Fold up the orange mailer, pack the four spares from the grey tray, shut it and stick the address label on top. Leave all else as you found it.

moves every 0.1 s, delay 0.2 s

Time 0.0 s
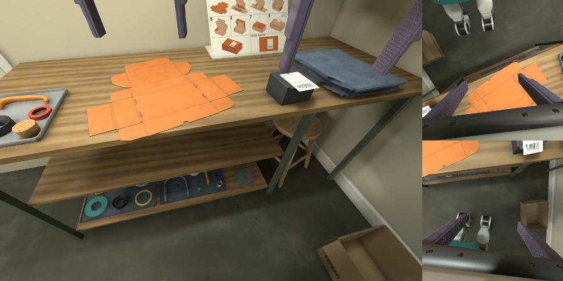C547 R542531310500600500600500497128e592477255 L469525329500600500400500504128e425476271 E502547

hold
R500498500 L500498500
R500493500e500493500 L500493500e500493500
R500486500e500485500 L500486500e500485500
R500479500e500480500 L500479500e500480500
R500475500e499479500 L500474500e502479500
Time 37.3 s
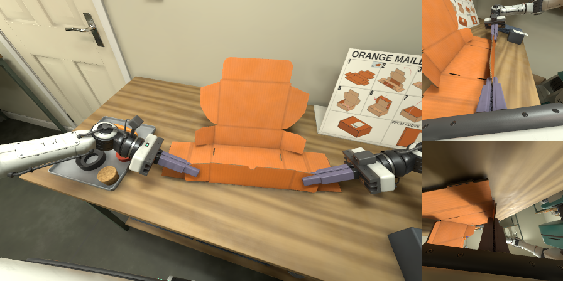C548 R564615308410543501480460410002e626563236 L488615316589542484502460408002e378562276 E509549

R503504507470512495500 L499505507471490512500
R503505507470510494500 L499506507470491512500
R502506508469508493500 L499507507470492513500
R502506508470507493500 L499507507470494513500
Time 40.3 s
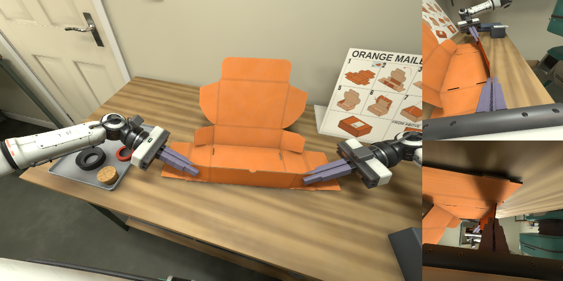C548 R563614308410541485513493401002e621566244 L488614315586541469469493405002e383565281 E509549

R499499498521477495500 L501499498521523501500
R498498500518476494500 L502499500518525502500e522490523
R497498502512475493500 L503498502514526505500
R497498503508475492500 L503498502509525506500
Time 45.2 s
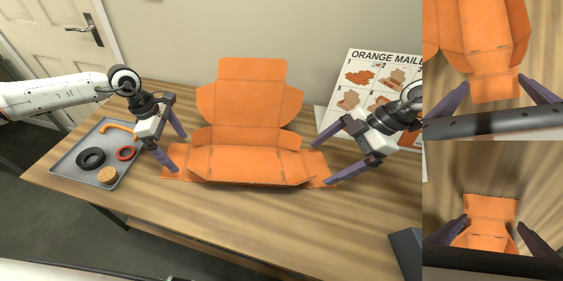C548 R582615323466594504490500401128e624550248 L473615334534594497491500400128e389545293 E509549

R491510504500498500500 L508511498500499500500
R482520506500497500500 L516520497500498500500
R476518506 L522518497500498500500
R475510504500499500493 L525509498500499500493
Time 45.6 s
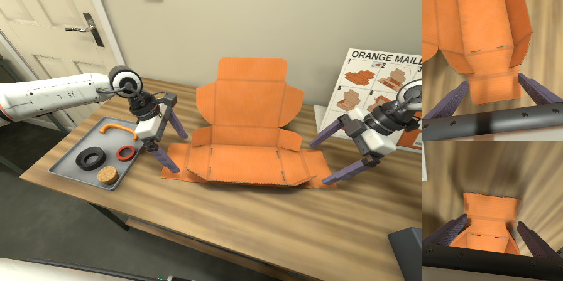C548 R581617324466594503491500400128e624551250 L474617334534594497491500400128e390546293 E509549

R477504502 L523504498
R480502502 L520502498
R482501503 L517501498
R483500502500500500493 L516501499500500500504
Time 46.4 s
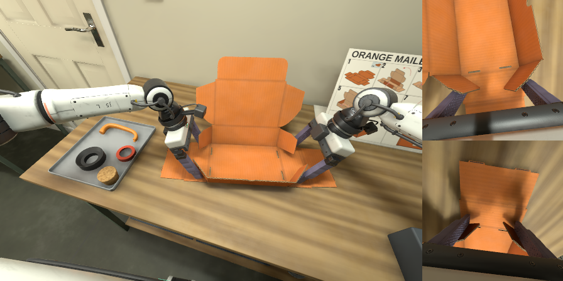C548 R564623327466594502493500400114e618555257 L490624332534594497493500400121e401550300 E509549

R471500503
R470499503
R471499502
R479502502 L501509499
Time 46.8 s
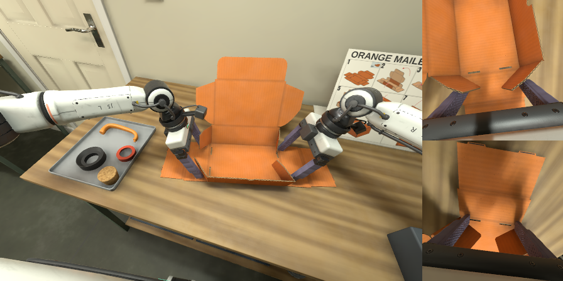C548 R557623328467594502493500400114e615556261 L490624333534594498493500400116e401550300 E509549

R489508502 L501503499
R497513501 L502497499
R500511500 L509495498
L519496498500500499500
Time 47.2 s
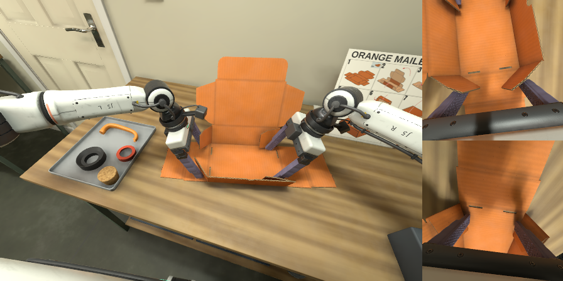C548 R548624328466594503493500400114e612557264 L490624332534594498493500400115e401550300 E509549

L528498499
L532499500
L534499500
L529500499e521498508
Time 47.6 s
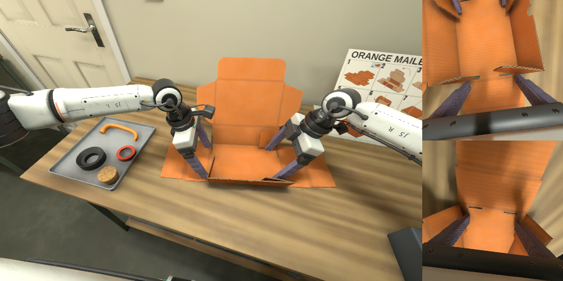C548 R548624329466594502493500400114e612557264 L496623332533594497493500400114e406550303 E509549

L516506500
L506512501
L500511500
L500510500
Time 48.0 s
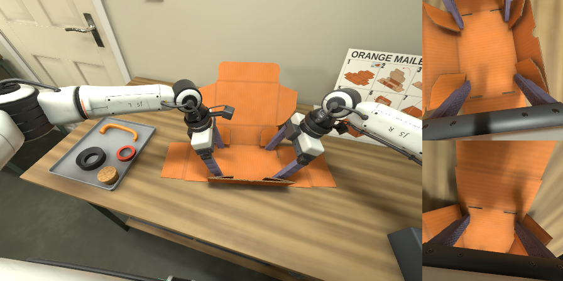C548 R548624329466594502493500400114e612557264 L507624331534594497493500400113e415550306 E509549

hold
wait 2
R500502499
R502496499
R511495499
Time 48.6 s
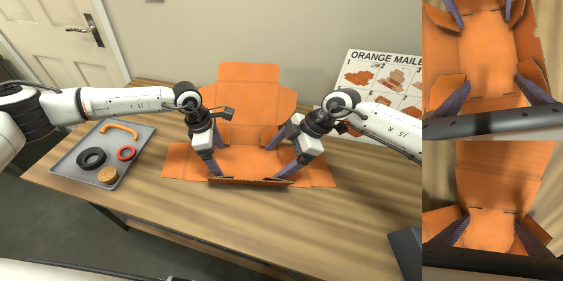C548 R548624329466594502493500400114e612557265 L507624331534594498493500400113e415550306 E509549

R523496500
R531499500
R532501499
R527501499
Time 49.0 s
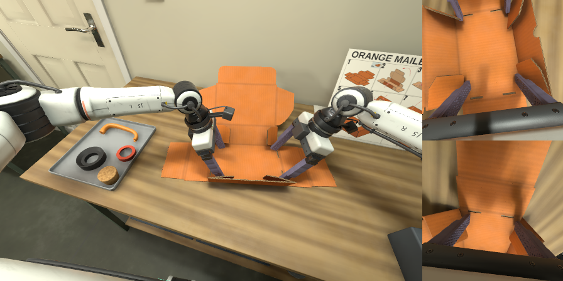C548 R554622328466594502493500400114e614556262 L507624331534594498493500400113e415550306 E509549

R520502500 L499509500
R511508500 L500503500
R504514500 L498497500
R500511500 L488496500
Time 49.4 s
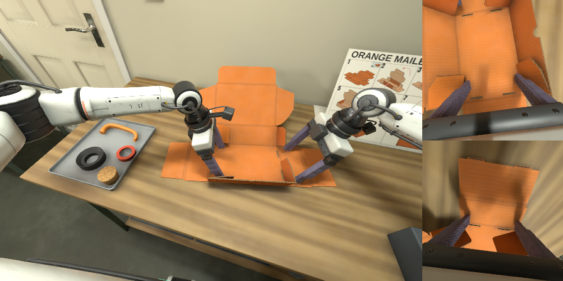C548 R564623327466594503493500400114e618555257 L507624331534594498493500400113e415550306 E509549

L477497502
L469500504
R500508500 L468501503
R501502500 L471500502
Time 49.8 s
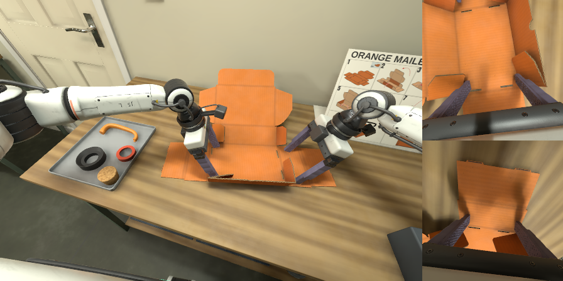C548 R565624327466594502493500400114e618556257 L501623331534594498493500400113e410549304 E509549

R504495500500500500493 L473498502500500500493
R519486499500499500500 L469492502500501500500
R532481498501495499500 L466486501501504501500
R531486498503486498493 L472488502503514502500
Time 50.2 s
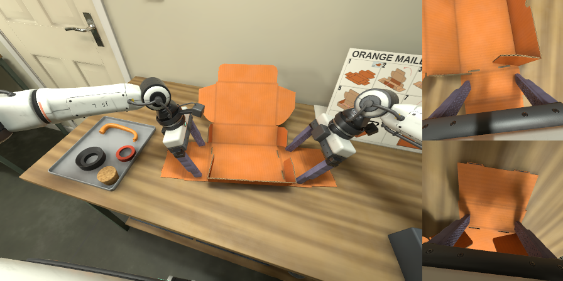C548 R566623326466594502493500400114e618555256 L487622332534594498493500400114e400549299 E509549

R522493498505477497500 L479494501505524503493
R517498499506470495493 L484498501506530504500
R514500498507467494500 L487499500507533505493
R512501498507466494493 L489500500508534505500
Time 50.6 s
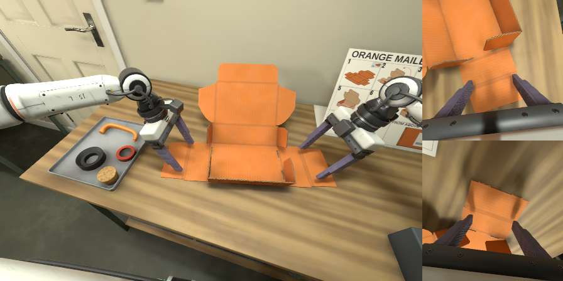C548 R578617326469595499518505402093e621552254 L476618333531595495468506405100e392546295 E509549

R511501499507465495500e499494504 L489501500508535505493e505494503
R511500500507465495493 L488501501508535505500e503492503
R512500500508465494500 L487500501507534504493
R512500499508465494493 L488500501507534504500
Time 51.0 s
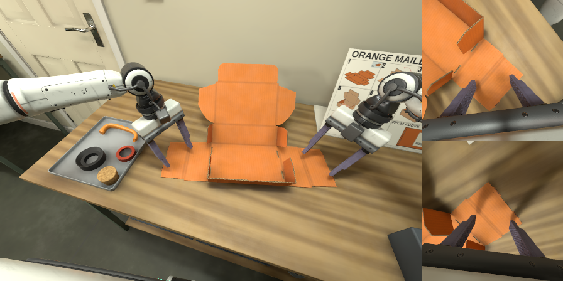C548 R583618325478597496565511425079e620551256 L471618333521598493425511435086e394545296 E509549

R512500499507466495500 L488500501508535505493
R512500500506466495493 L488500502508535505500
R512500501506468495500 L489500502507532504493
R507500500504480496493 L493501501504520502500
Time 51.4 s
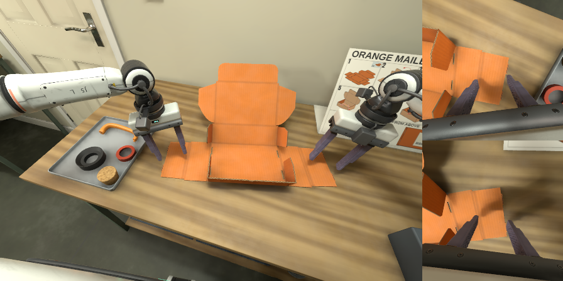C548 R589617325488599498594511469065e621549255 L466617333511599496402510482072e394542297 E509549

R502500500502493499500 L497501500502507501493
L500500500
hold
hold
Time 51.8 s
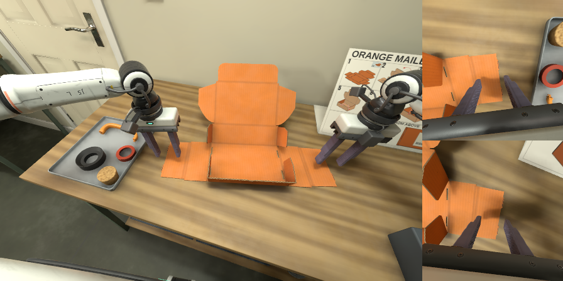C548 R591617325492600501599508494058e622548254 L463617334508600500401508507058e393542296 E509549

hold
R499511502 L501511502
R498521504 L503521504
R498521503 L502522503
R499514501 L502514501
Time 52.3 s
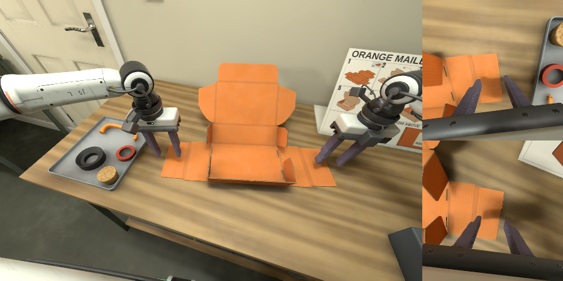C548 R591619325492600501599508493058e621549254 L463619334508600500401508507058e394543296 E509549

R497507500 L503506500
R494502500 L506503500
R492502500 L509503500
R491501501 L511502499
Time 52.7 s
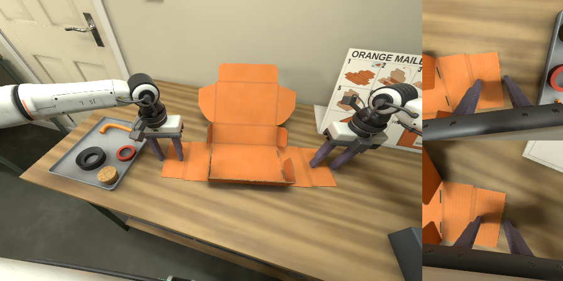C548 R590625326492600501599508493059e620552255 L464625335507600500400507507058e396545298 E509549

R493499501 L509499499
R496496501 L506496499
R497492500 L505492500500500497500
R496488500500500502500 L505488500500500497500
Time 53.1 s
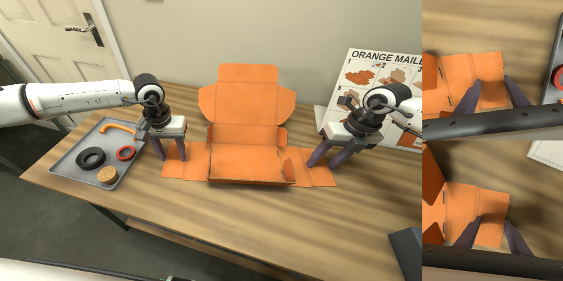C548 R588625326493600500600507493059e620552256 L466625335506600500400506506059e398545298 E509549

R494486501500500503500 L506486500500501496500
R492485501501500504500 L507485499500501496500
R490485501501499504500 L509485499500500496500
R490487501500499504500 L510486499
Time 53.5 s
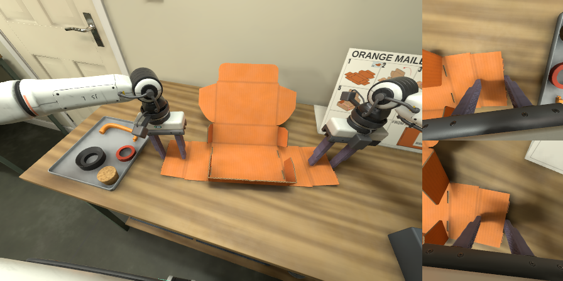C548 R588621326492600500599508493060e620550256 L467621335508600500401508507059e397544298 E509549

R492492501 L508492499
R495498500 L504498499
R503505500500500500500 L496504500
R511511499500500499500 L489510500500500500500
